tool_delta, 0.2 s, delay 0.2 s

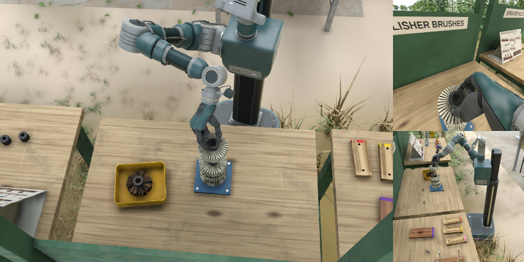R -8 1263 658, 33 83 -45, -81 0 -58, 21, tips 15 22 124, 14 70 125, 7 45 63, -10 43 56, -22 42 50. Base. Camera 2329, -4 87 49, 100 5 0

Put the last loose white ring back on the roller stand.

R493504509502500498485t501521495i503480494m500500500r500500500l501499500 B500500500
